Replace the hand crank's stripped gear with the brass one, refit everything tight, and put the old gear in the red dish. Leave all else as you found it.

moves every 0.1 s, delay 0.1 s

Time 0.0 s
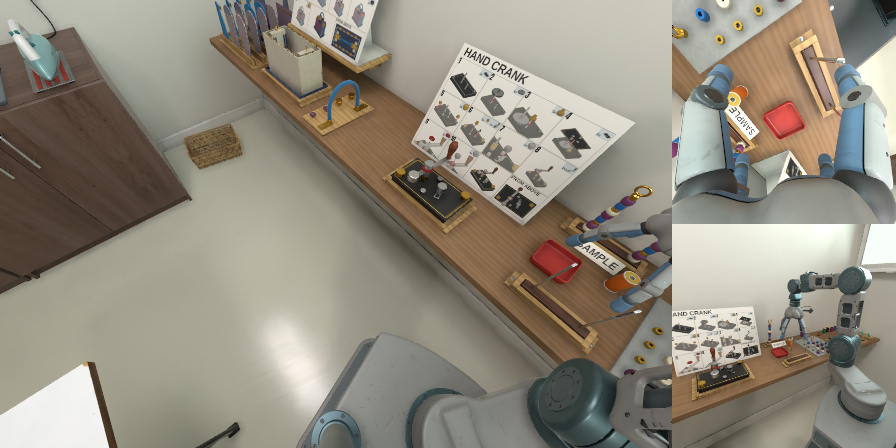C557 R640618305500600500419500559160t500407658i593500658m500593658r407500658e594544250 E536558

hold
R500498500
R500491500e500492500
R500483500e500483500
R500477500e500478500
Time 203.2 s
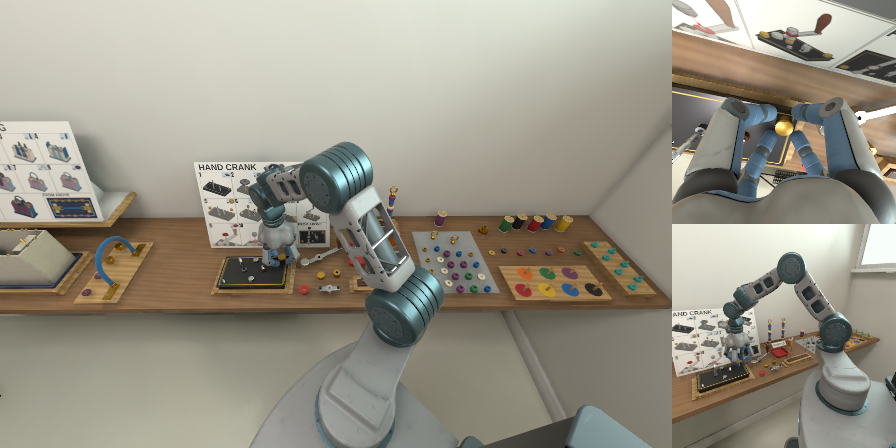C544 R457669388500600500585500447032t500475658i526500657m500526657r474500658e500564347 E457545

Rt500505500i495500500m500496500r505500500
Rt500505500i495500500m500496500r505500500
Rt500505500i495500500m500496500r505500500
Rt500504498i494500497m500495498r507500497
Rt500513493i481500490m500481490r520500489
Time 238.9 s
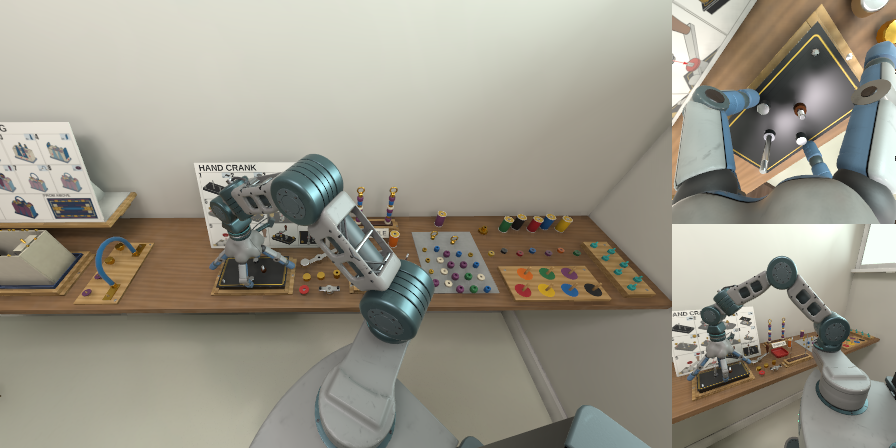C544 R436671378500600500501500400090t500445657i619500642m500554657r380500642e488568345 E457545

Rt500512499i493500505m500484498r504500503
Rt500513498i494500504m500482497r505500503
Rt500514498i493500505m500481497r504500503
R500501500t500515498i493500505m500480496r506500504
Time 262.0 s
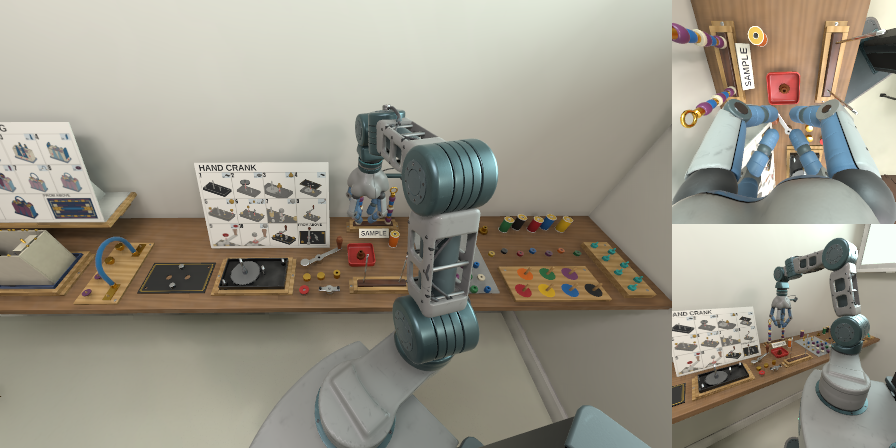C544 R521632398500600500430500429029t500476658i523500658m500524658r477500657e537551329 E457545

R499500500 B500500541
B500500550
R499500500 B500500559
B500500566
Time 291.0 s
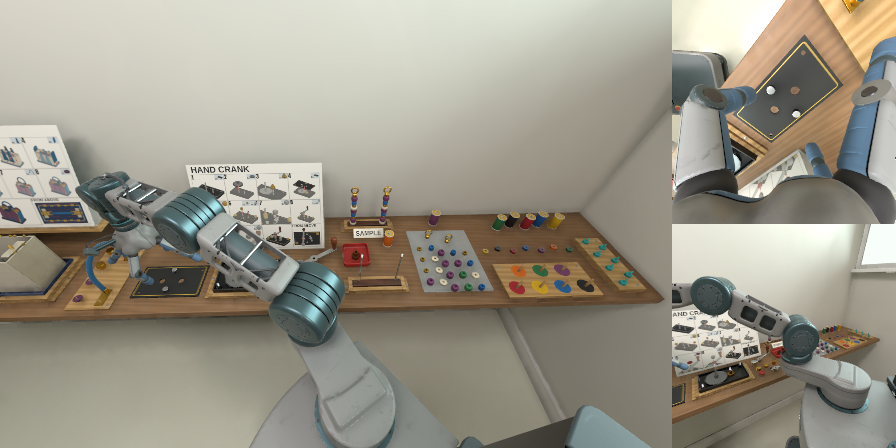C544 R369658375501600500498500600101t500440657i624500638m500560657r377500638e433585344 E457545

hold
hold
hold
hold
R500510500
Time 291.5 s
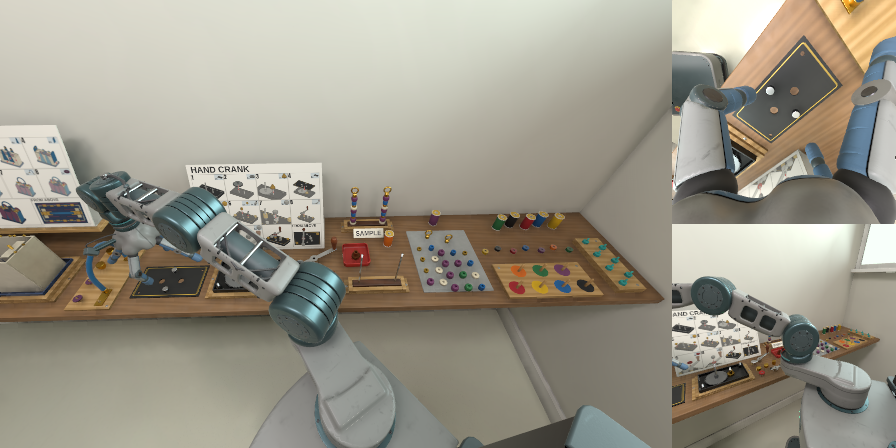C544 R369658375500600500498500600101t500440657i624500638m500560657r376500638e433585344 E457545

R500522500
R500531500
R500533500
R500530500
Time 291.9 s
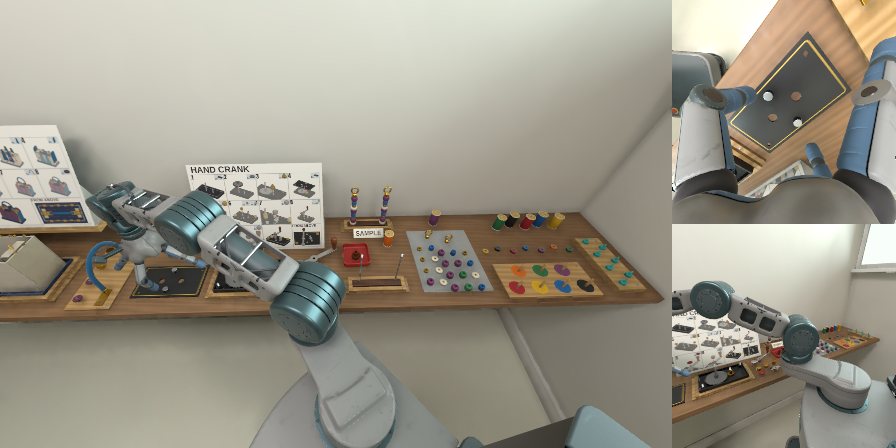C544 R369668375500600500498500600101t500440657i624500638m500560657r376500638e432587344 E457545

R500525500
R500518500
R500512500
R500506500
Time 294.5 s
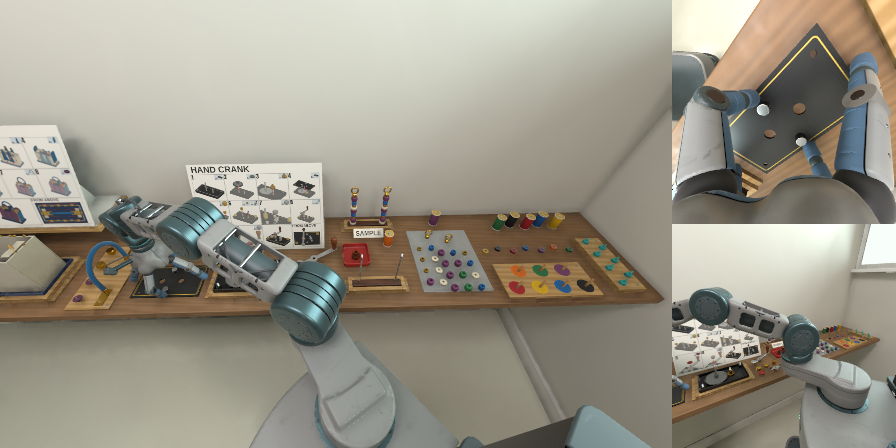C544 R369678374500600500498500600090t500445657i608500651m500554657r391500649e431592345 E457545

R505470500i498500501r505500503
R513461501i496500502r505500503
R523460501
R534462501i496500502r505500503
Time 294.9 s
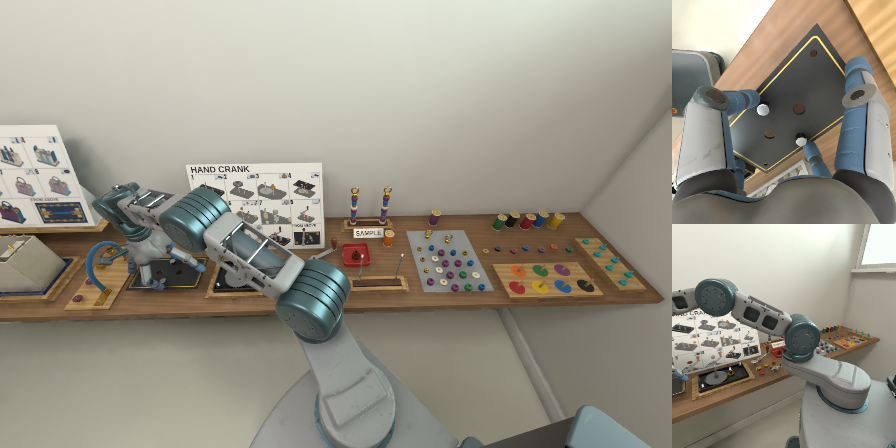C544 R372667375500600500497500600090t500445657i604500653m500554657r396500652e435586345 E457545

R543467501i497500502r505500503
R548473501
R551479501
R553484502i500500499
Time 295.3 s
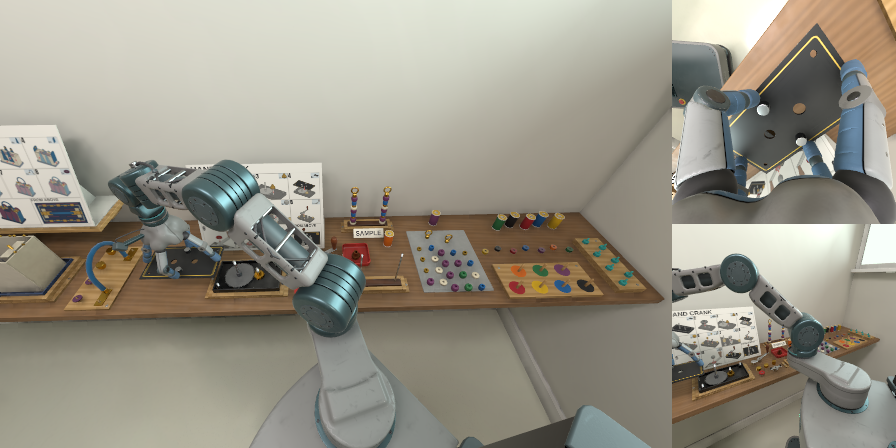C544 R391653375499600501497499600090t500445657i600500655m500554657r402500656e452571344 E457545

R555488502
R555492502
R553495501i498500501
R548498501e539489497
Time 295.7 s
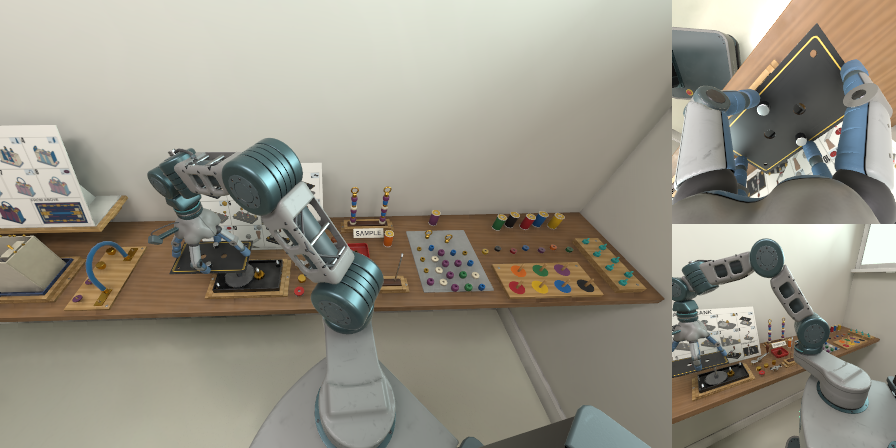C544 R414648376499600501497499600090t500445657i600500655m500554657r402500656e471560343 E457545

R541501501
R531504501
R520506501
R510504500
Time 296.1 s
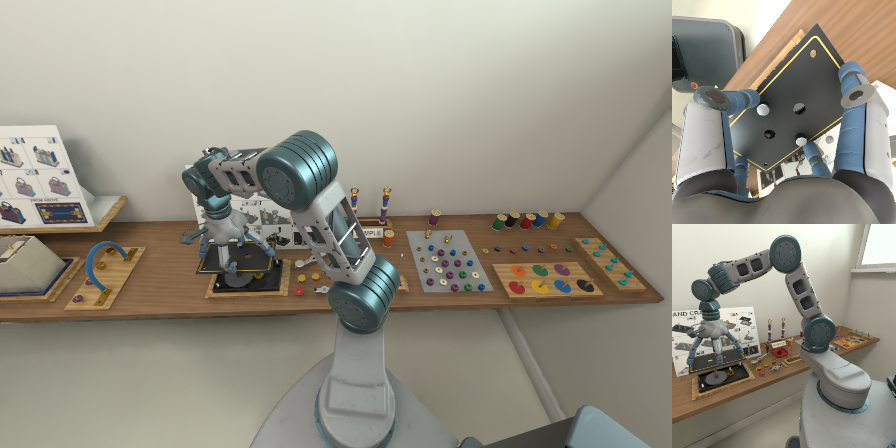C544 R430650376500600500497500600090t500445657i598500656m500554657r402500656e485556341 E457545

R505501500
R501500500500499500500
hold
hold
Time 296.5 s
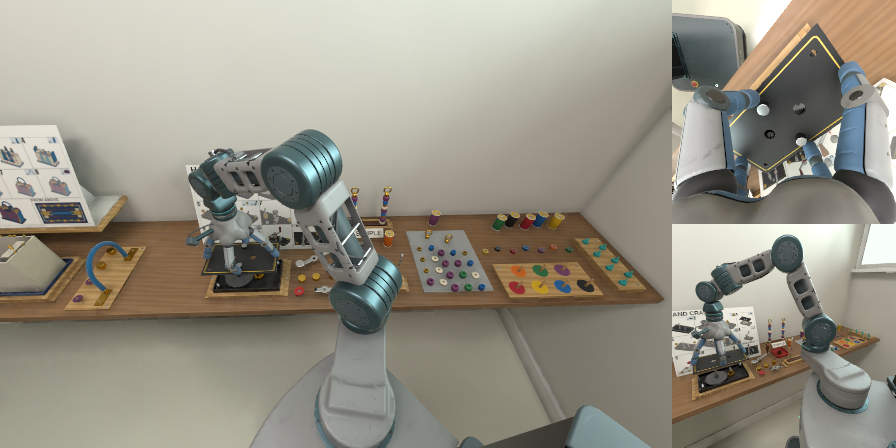C544 R432651376500600500497500600090t500445657i598500656m500554657r402500656e487556341 E457545

hold
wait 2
R500511500
R500523499
R500529499
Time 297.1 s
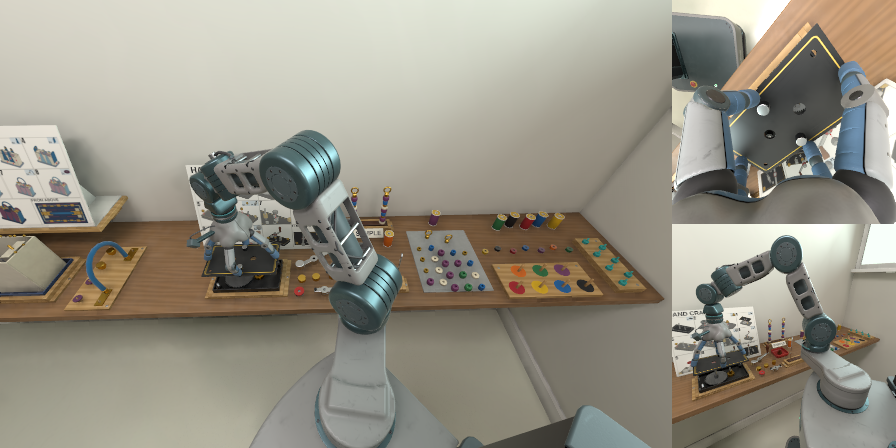C544 R431652376500600500497500600090t500445657i598500656m500554657r402500656e486556341 E457545

R500527500
R501521500
R501514500
R501506499
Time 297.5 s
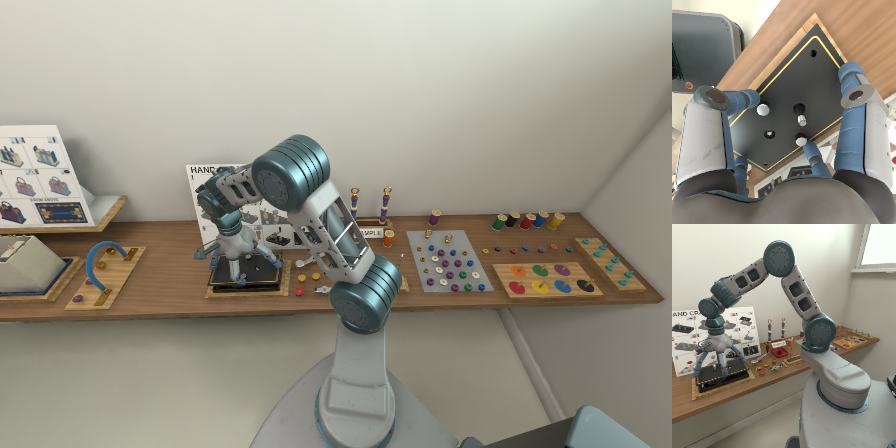C544 R432665376500600500497500600090t500445657i598500656m500554657r402500656e483559344 E457545

hold
R500499500
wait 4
R500500500
R499501501
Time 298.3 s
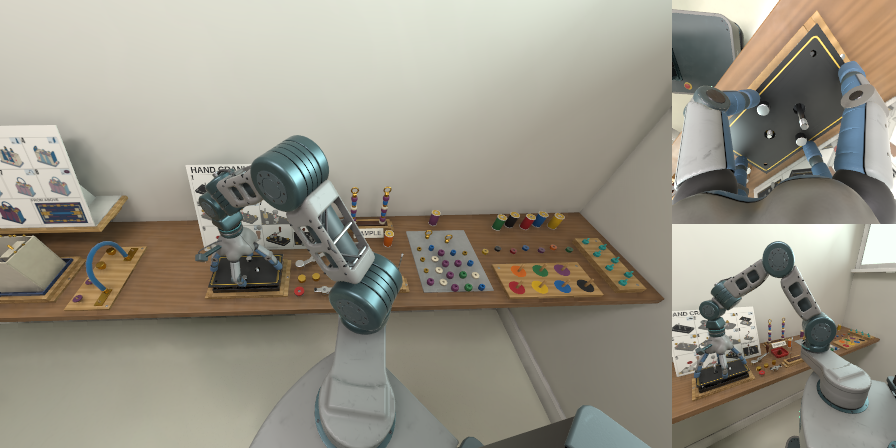C544 R432666376500600500497500600090t500445657i598500656m500554657r402500656e482560344 E457545

R499502501
R500503500
R500504499
R500504500
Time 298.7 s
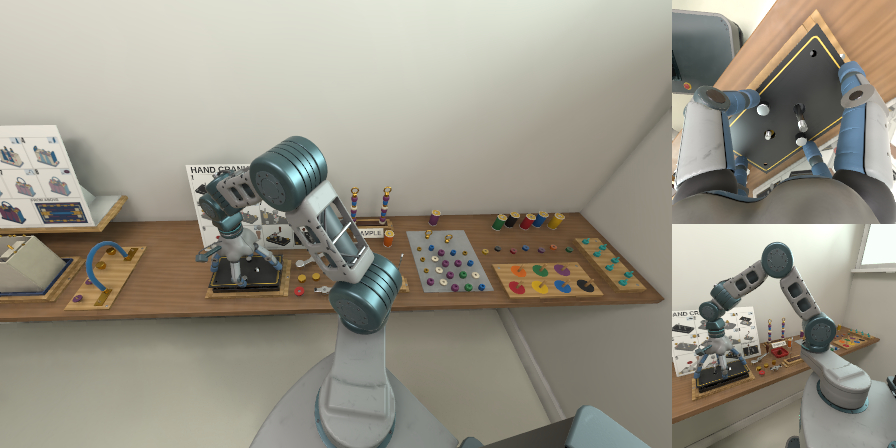C544 R432667376500600500497500600090t500445657i598500656m500554657r402500656e481560345 E457545

R500502500
hold
hold
R500502500
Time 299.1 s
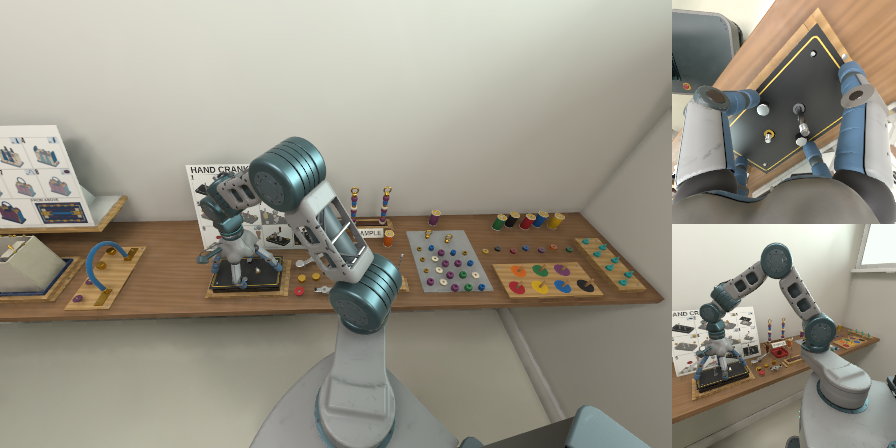C544 R431668376500600500497500600090t500445657i598500656m500554657r402500656e481561345 E457545

R500505500
R500505500
R500504500
hold
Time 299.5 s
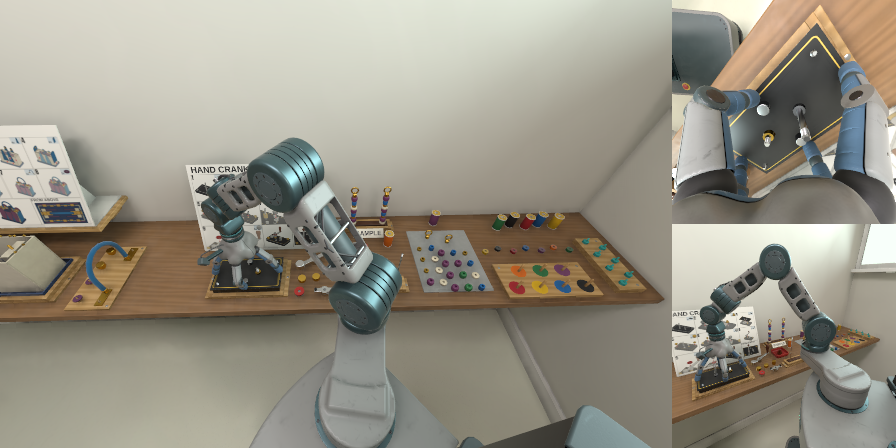C544 R432670376500600500497500600090t500445657i598500656m500554657r402500656e480561346 E457545

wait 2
R500498500t500511498i507500496m500483497r493500496
Rt500501500i517500490m500496500r484500490
Rt500495500i520500488m500505500r480500488
Rt500494500i515500490m500506500r485500490
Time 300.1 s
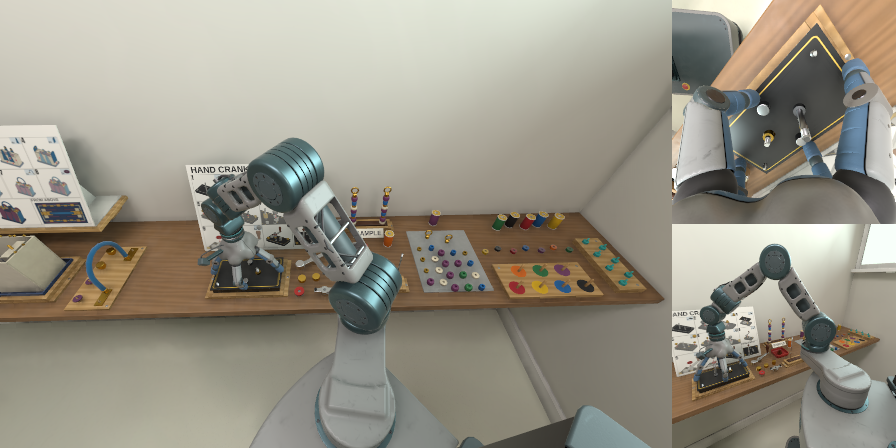C544 R432670376500600500497500600090t500445657i604500652m500554657r396500652e480561345 E457545

Ri512500490m500507500r489500491
Rm500503500r493500493
hold
hold
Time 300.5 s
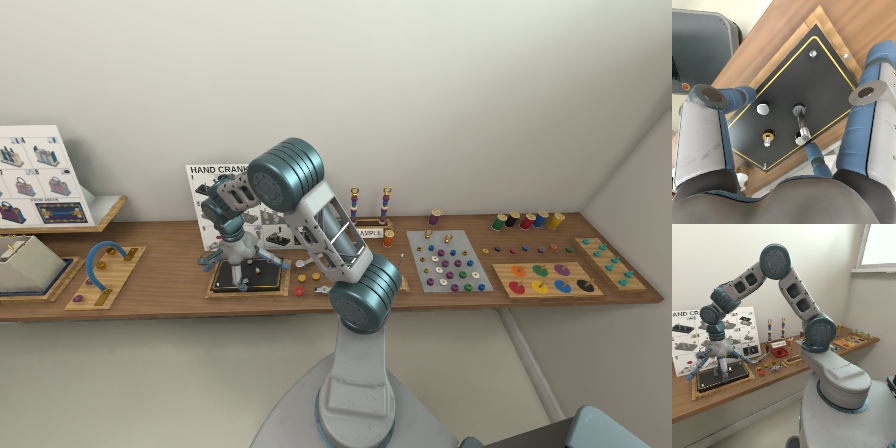C544 R431670376500600500497500600101t500440657i622500640m500560657r379500640e480561346 E457545

R500492500
R500483500r501500501
R500474500r501500502
R500469500
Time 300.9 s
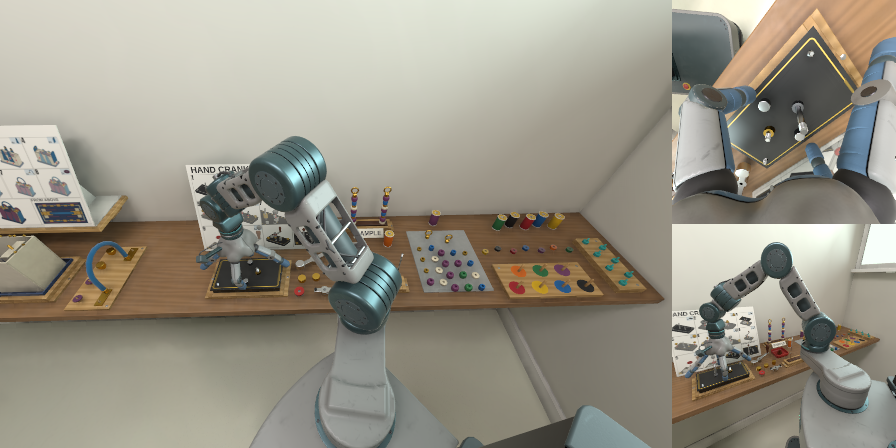C544 R431667376500600500497500600101t500440657i624500638m500560657r377500638e481560345 E457545

R500469500r499500499
R501472500
R500477500
R500483500
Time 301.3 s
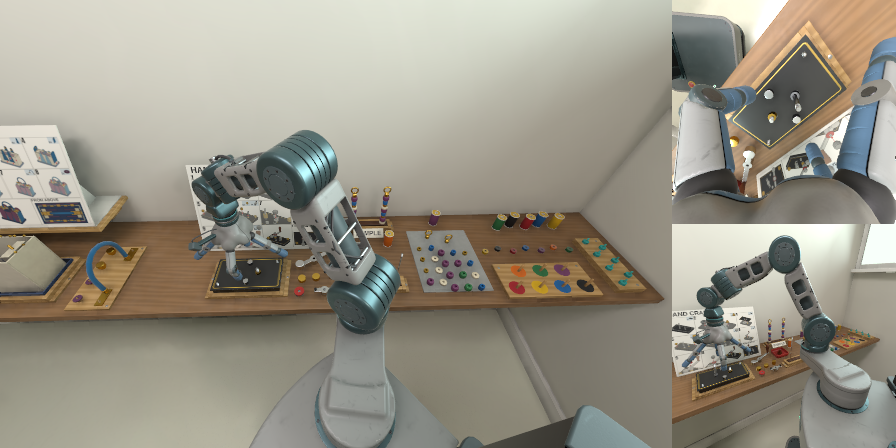C544 R432654376500600500496500600101t500439657i624500638m500560657r376500639e486556341 E457545

R499491500
hold
R500500500
hold
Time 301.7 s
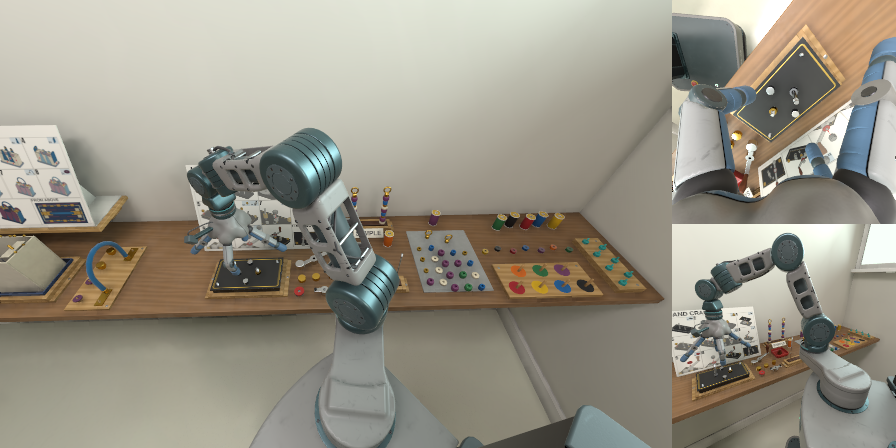C544 R431649376500600500497500600101t500439657i624500638m500560657r376500638e487555341 E457545

hold
Rt500495501i496500503m500505501r504500503
Rt500484503i487500510m500516502r513500510
Rt500478502i477500515m500526501r523500515
Rt500475499i475500515m500527499r525500515
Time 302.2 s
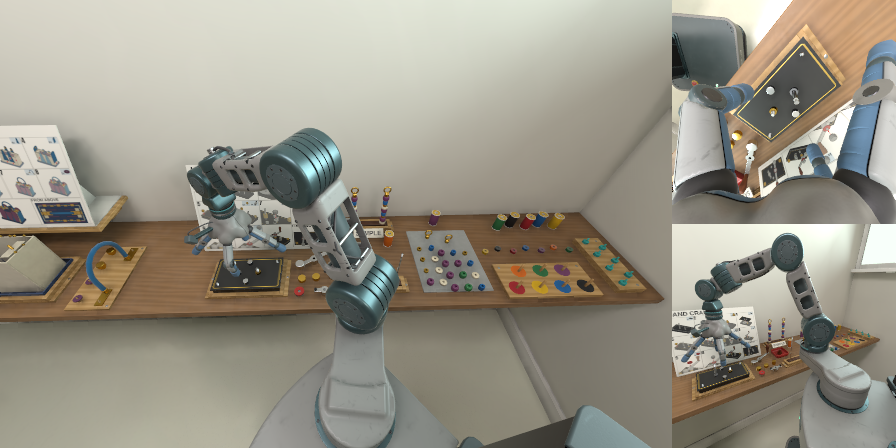C544 R432649376500600500497500600108t500436658i621500641m500563658r379500640e487555341 E457545

Rt500483498i482500510r518500510
Rm500509498r510500505
hold
hold
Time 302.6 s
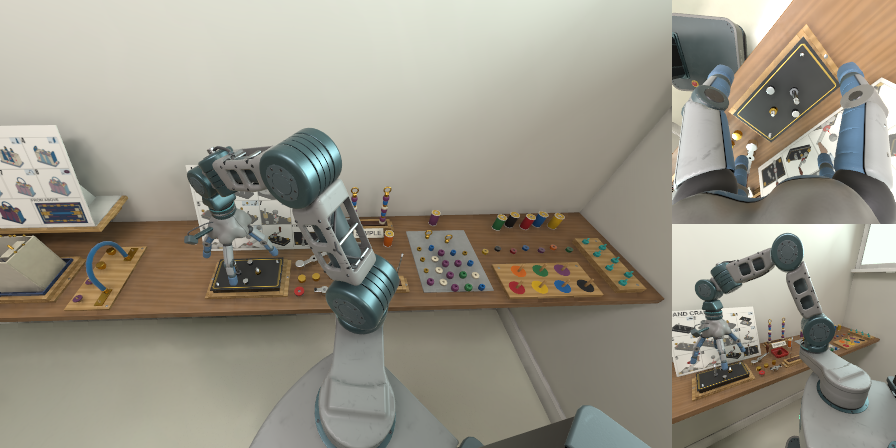C544 R432649376500600500497500600160t500407658i595500657m500592658r405500657e487555341 E457545

R512500499500494500500t500506500i493500500m500494500r507500500
R525501499500487500500t500512500i487500500m500488500r513500500
R538502499500480500500t500511500m500488500r512500500
R546504498500475500500t500510500i489500500m500489500r511500500
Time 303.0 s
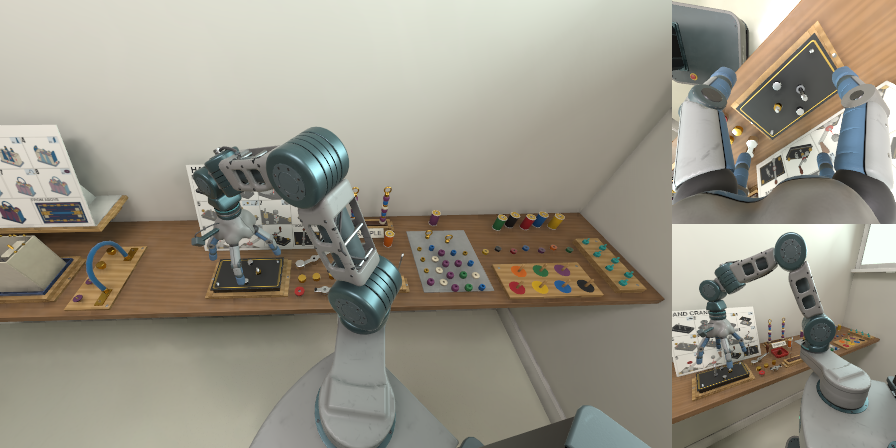C544 R435649376500600500490500600160t500411658i590500658m500590658r410500658e491554340 E457545

R551507498500473500500t500510500i489500500m500489500r511500500
R552509497500473500500t500510500i489500500m500489500r511500500
R549513498499474499500t500510500i489500500m500489500r511500500
R543517498499477499500t500510500i489500500m500489500r511500500
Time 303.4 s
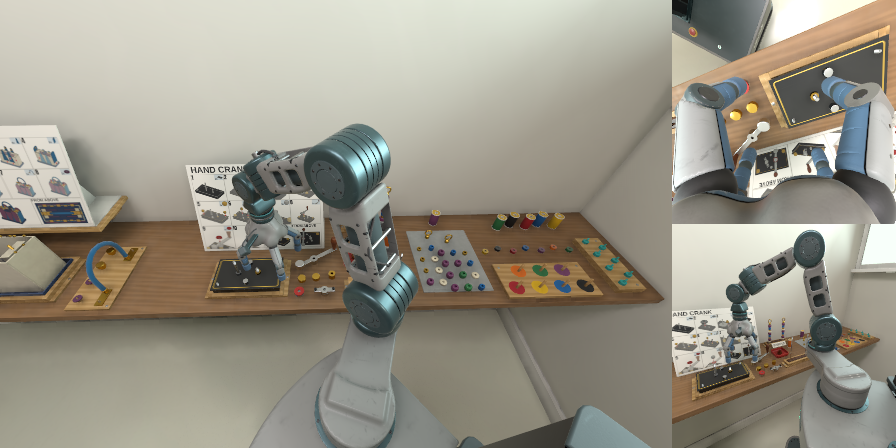C544 R457652375499600501451499587127t500427658i574500658m500573658r427500658e506551335 E457545

R532520499500483499500t500510500i489500500m500489500r511500500e516503499
R522520499500489500500t500510500i489500500m500489500r511500500
R512517499500494500500t500511500i489500500m500489500r511500500
R504512500t500511500i488500500m500488500r512500500
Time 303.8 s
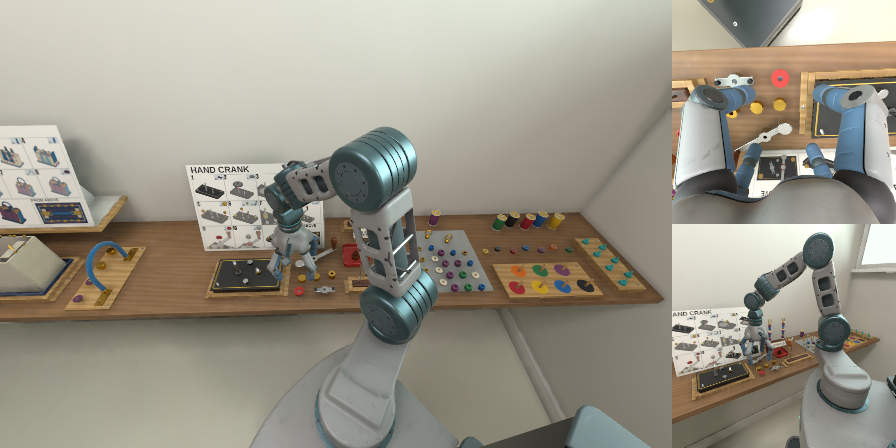C544 R472660374500600500429500571101t500440658i561500658m500560658r440500658e513551335 E457545

R501506500t500512500i488500500m500488500r512500500
R501501500500500500500t500513500i488500500m500488500r512500500
Rt500513499i487500499m500487499r513500499
R500500500t500514499i487500499m500487499r513500499
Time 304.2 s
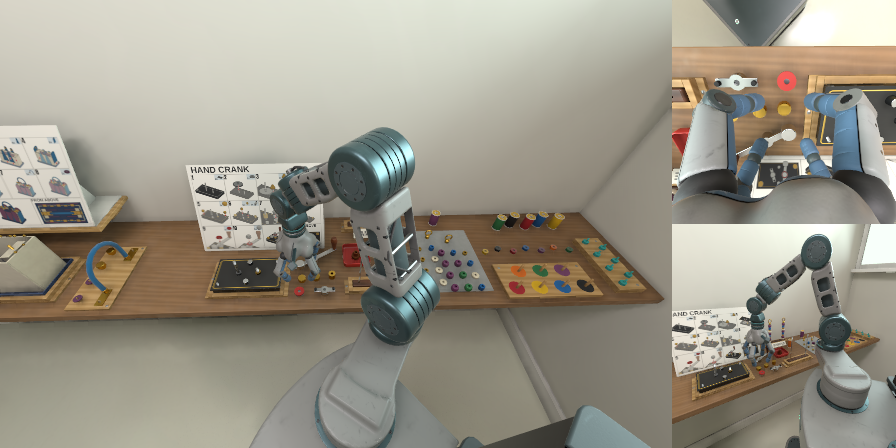C544 R473664374500600500428500569071t500455658i547500658m500546658r454500658e513552336 E457545

Rt500512500i487500500m500487500r513500500
Rt500505500i489500500m500490500r510500500
Rt500504500i495500500m500495500r505500500
Rt500503499i498500499m500498499r502500499
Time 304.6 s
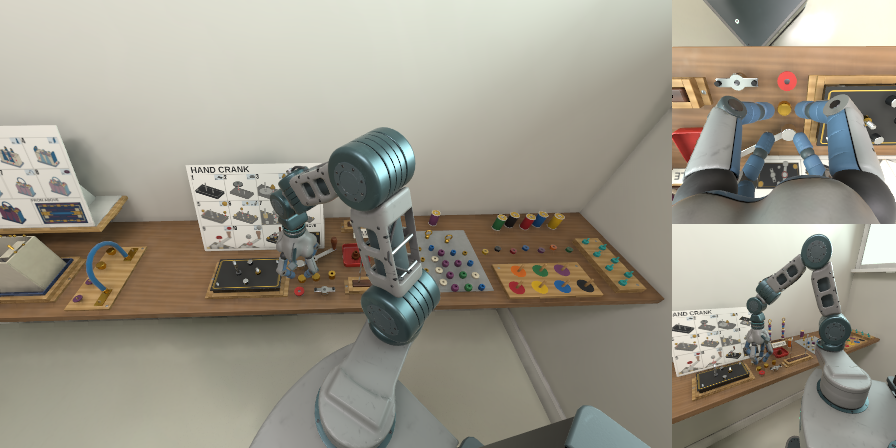C544 R473664374500600500428500569042t500470658i531500658m500531658r469500658e513552336 E457545

Rt500507498i493500497m500492497r508500497
Rt500502499i496500499m500496499r504500499
R500502500t500505498i490500497m500490497r509500497
R499511501t500497501i502500502m500503502r497500502
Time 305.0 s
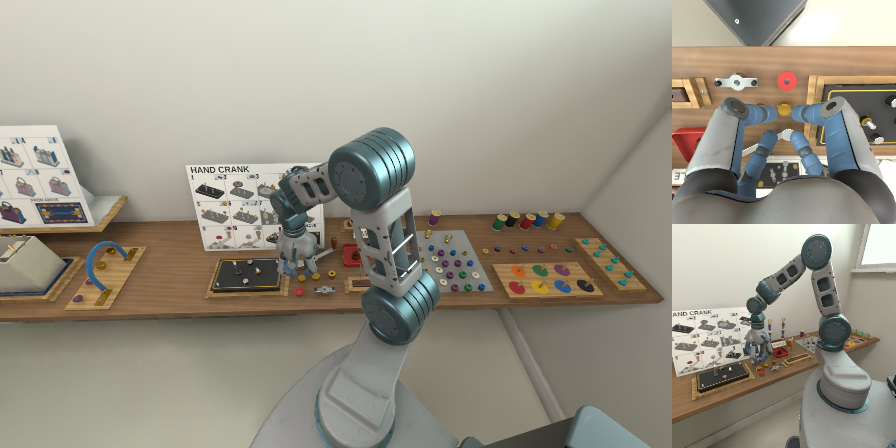C544 R473664374500600500428500569031t500475656i526500656m500525656r475500656e513552336 E457545

R499522501i504500502
R499527501
R500526500
R500521500
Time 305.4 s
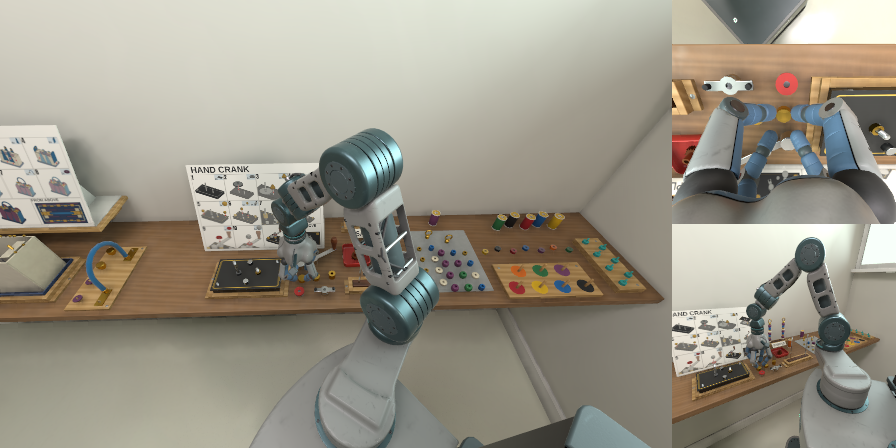C544 R473670374500600500428500569034t500473657i526500657m500526657r474500657e509554340 E457545

R500514500
R500507500
hold
hold
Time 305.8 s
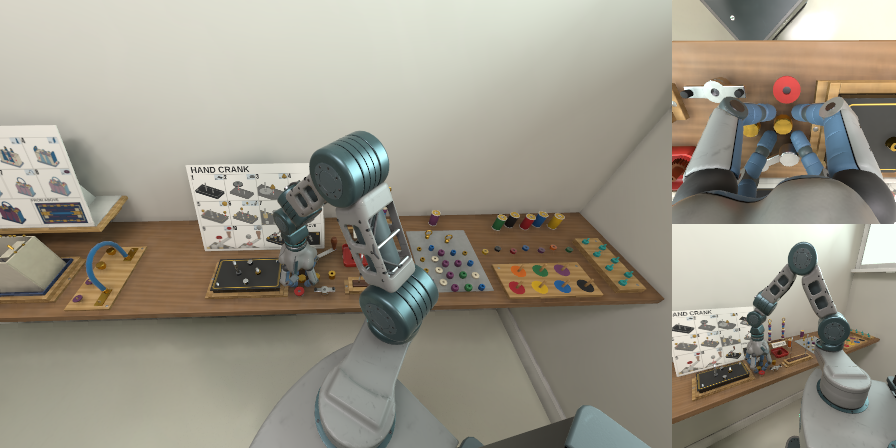C544 R473678375500600500428500569036t500472657i527500657m500527658r472500658e505557343 E457545

hold
Rt500504500i495500500m500495500r505500500
hold
Rt500504500i495500500m500495500r505500500
Rt500504500i495500500m500495500r505500500
Rt500504500i495500500m500495500r505500500
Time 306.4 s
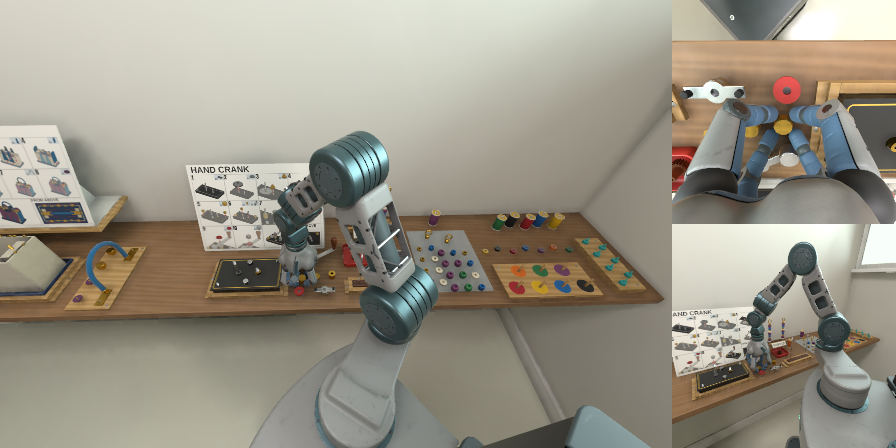C544 R473678375500600500428500569029t500476657i524500657m500524658r476500658e505557343 E457545

Rt500504500i495500500m500494500r505500500
Rt500499500i500500499m500494500r501500500
Rt500508496i487500493m500487493r514500493
Rt500517491i473500485m500474484r527500484
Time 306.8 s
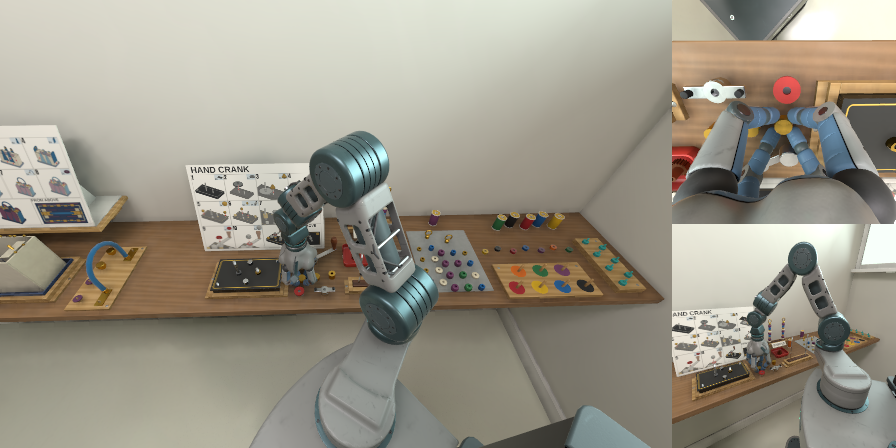C544 R473678375500600500428500569021t500478658i520500658m500519659r480500658e505557343 E457545

Rt500524486i465500476m500466475r536500475
Ri466500477
hold
hold
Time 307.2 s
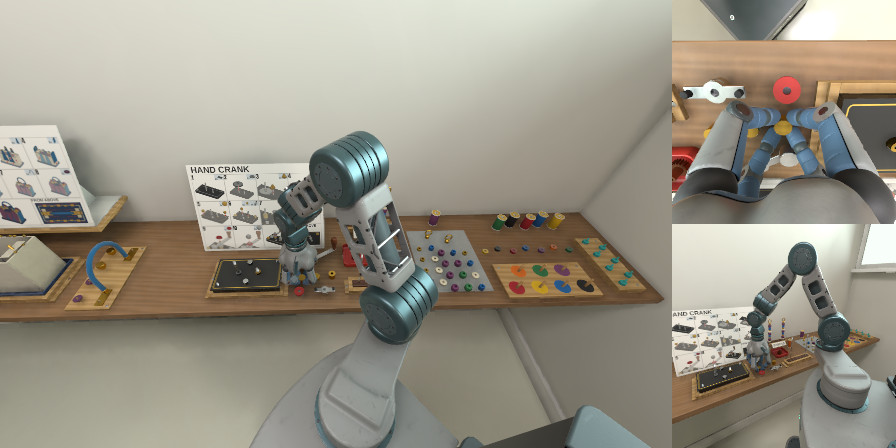C544 R473678375500600500428500569017t500480656i518500657m500517657r482500657e505557343 E457545

R499490500500498500500
R498479501500493500500
R495473503500478500500
R491472505500462500500
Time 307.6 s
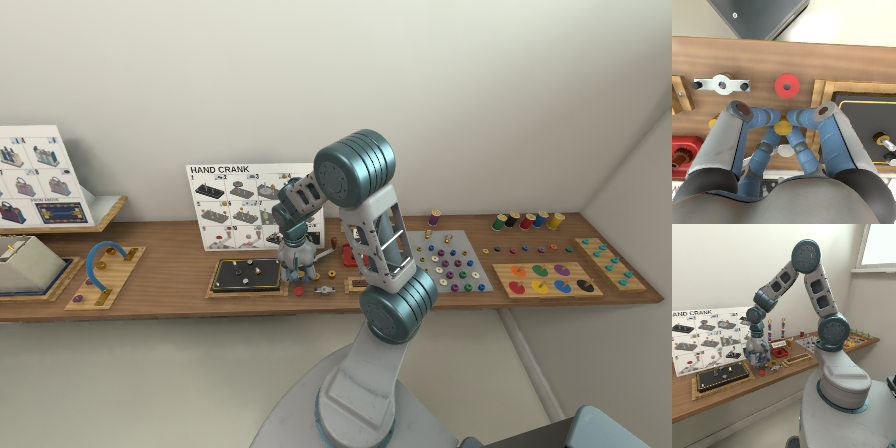C544 R472672375500600500422500563017t500480656i518500657m500517657r482500657e507555341 E457545

R488477507500454500500
R488483507500451499500
R488488507500451499500
R487491507500451500500
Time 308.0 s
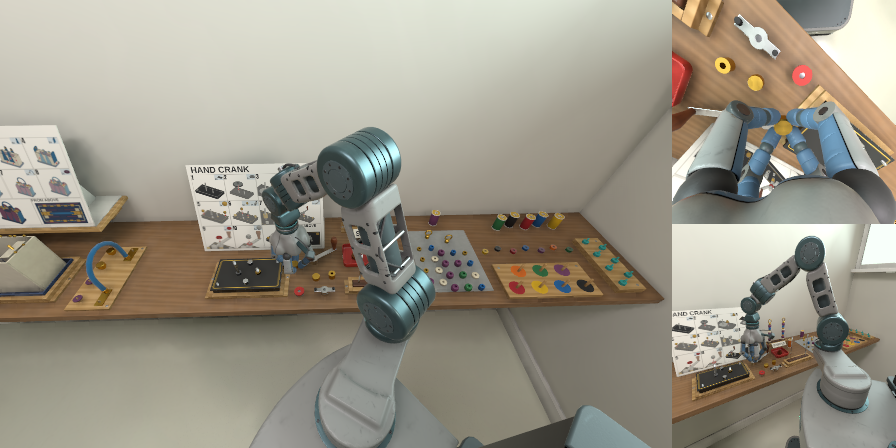C544 R468663378500600500400500499017t500480656i518500657m500517657r482500657e508553339 E457545

R488493507500450500500
R488493508500450500500
R488494507500451500500e496505503
R487495507501451500500
